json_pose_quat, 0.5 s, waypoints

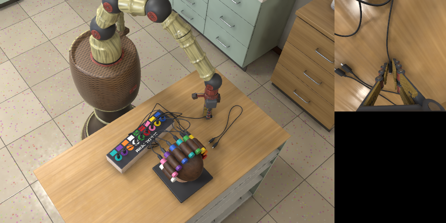R 650 71 873, 3 1 -100, -62 79 -1, 12. Base. Camera 1041 -910 2437, -31 46 -83, 81 58 2
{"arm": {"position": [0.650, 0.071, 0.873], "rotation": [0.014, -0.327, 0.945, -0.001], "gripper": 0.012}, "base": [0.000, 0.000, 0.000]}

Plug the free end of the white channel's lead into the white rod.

{"arm": {"position": [0.647, 0.067, 0.931], "rotation": [0.012, -0.319, 0.948, -0.001], "gripper": 0.000}}
